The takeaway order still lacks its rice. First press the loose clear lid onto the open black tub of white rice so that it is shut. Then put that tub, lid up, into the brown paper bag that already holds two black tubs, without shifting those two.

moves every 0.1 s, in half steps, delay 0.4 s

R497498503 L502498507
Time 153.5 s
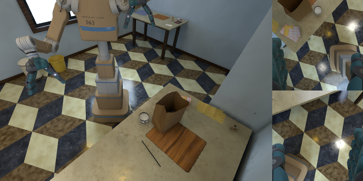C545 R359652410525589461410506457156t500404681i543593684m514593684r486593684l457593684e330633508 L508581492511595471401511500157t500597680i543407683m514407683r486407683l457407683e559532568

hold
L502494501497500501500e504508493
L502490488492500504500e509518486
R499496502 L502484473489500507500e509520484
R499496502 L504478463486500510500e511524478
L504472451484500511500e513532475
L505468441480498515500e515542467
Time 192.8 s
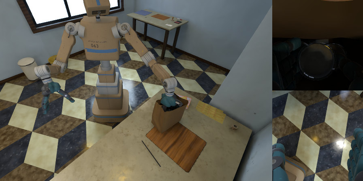C545 R359702410525589461410506457156t500404681i543593684m514593684r486593684l457593684e329684508 L569714400510595470418491444074t500551680i543452683m514452683r486452683l457452683e529652498

hold
hold
L496494505
hold
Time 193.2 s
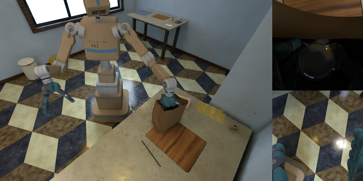C545 R359702411525589461410506457156t500404681i543593684m514593684r486593684l457593684e329684508 L568715400510595470418491444074t500551680i543452683m514452683r486452683l457452683e529652498

Lt500486499
Lt500492500i500502500m500502500r500502500l500502500
Lt500503500i500494500m500494500r500494500l500494500
Lt500510500i500490500m500490500r500490500l500490500
Lt500511500i500491500m500490500r500490500l500491500
Lt500510500m500493500r500494500
Lt500505500m500497500
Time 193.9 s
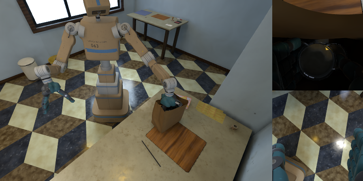C545 R359702410525589461410506457156t500404681i543593684m514593684r486593684l457593684e329684508 L569715400510595470418491444074t500552680i543452683m514452683r486452683l457452683e529652498

Lt500502500
L496492505
L496478505
L496462505
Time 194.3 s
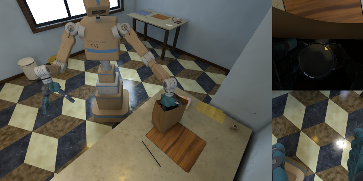C545 R359702410525589461410506457156t500404681i543593684m514593684r486593684l457593684e329684508 L569715400510595470418491444093t500561680i543442683m514442683r486442683l457442683e529652498

L498452506
L498448506
L498438506498500499500
L500426506496500499500
L502416507496500499500
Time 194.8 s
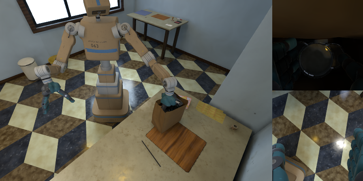C545 R359702410525589461410506457156t500404681i543593684m514593684r486593684l457593684e329684508 L569711400511595470418492444094t500562680i543442683m514442683r486442683l457442683e530652498

L502410507496500499500
L502406507497500497500
L501408509497500497500
L501408511496500499500
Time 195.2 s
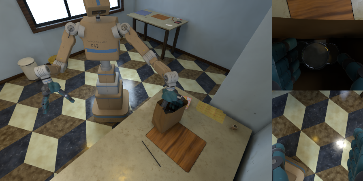C545 R359702410525589461410506457156t500404681i543593684m514593684r486593684l457593684e329684508 L569699401511594469418491444094t500562680i543442683m514442683r486442683l457442683e533650500

L497410516494500498500t500503500i500497500m500497500r500497500l500497500
L487412532495500496500t500508500i500491500m500491500r500491500l500491500
L478416548497500495500t500514500i500486500m500486500r500486500l500486500
L471426558500500494500t500513500i500487500m500487500r500487500l500487500
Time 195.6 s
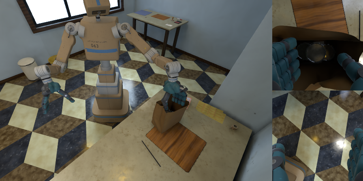C545 R359702410525589461410506457156t500404681i543593684m514593684r486593684l457593684e329684508 L570680402514593466418492444094t500562680i543442683m514442683r486442683l457442683e536644500

L468438559500502494500i500492500m500492500r500492500l500492500
L474456548499502496500
L482470534
L490484518502500501500
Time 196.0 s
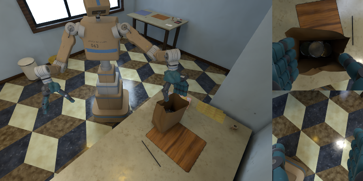C545 R359702410525589461410506456156t500404681i543593684m514593684r486593684l457593684e329684508 L568662407516592463417492444107t500567680i543434684m514434684r486434684l457434684e542641504

hold
hold
hold
hold
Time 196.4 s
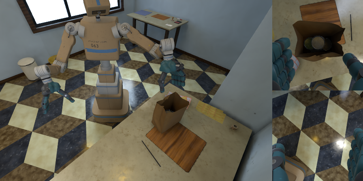C545 R359702411525589461410506457156t500404681i543593684m514593684r486593684l457593684e329684508 L563653416520590462417495445123t500575680i543427684m514427684r486427684l457427684e547641510

hold
hold
L499496504
hold
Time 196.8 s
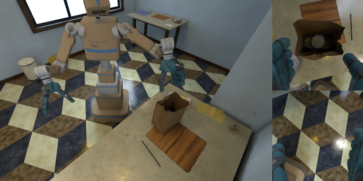C545 R359702410525589461410506457156t500404681i543593684m514593684r486593684l457593684e329684507 L562652417520591463417495445124t500576680i543427684m514427684r486427684l457427684e547640510

hold
hold
hold
hold
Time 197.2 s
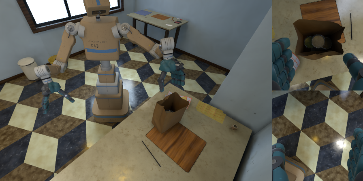C545 R359702410525589461410506457156t500404681i543593684m514593684r486593684l457593684e329684508 L562652417520591463417495445124t500576680i543427684m514427684r486427684l457427684e547640510

hold
hold
hold
hold
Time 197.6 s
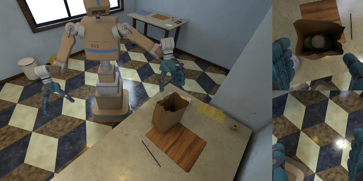C545 R359702410525589461410506457156t500404681i543593684m514593684r486593684l457593684e329684508 L562652417520591463417495445124t500576680i543427684m514427684r486427684l457427684e547640510

done
